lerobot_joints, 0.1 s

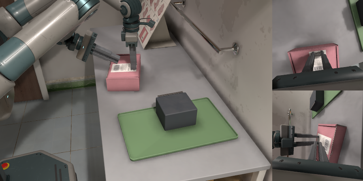R joints 119 -16 -114 110 -112 101 54, 571 94 850, 83 -30 -47, -44 16 -88, 9. L joints 116 17 -117 87 116 -74 42, 643 69 820, 0 0 -100, -33 -95 0, 27. Torso joints 473. Base. Camera 364 -959 1412, 22 79 -57, 96 -29 -4
{"right_j1.pos": 118.5, "right_j2.pos": -15.7, "right_j3.pos": -114.4, "right_j4.pos": 110.1, "right_j5.pos": -112.0, "right_j6.pos": 100.9, "right_j7.pos": 53.6, "right_grip.pos": 7, "left_j1.pos": 115.8, "left_j2.pos": 17.4, "left_j3.pos": -116.5, "left_j4.pos": 87.5, "left_j5.pos": 116.0, "left_j6.pos": -74.3, "left_j7.pos": 41.7, "left_grip.pos": 21, "t1.pos": 472.8, "forward.pos": 0.0, "left.pos": 0.0, "turn_left.pos": 0.0}

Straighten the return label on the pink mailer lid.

{"right_j1.pos": 115.9, "right_j2.pos": -13.1, "right_j3.pos": -117.2, "right_j4.pos": 108.4, "right_j5.pos": -115.4, "right_j6.pos": 96.9, "right_j7.pos": 51.3, "right_grip.pos": 7, "left_j1.pos": 115.3, "left_j2.pos": 17.4, "left_j3.pos": -116.6, "left_j4.pos": 87.3, "left_j5.pos": 116.0, "left_j6.pos": -74.1, "left_j7.pos": 41.4, "left_grip.pos": 21, "t1.pos": 472.3, "forward.pos": 0.0, "left.pos": -0.1, "turn_left.pos": 0.0}
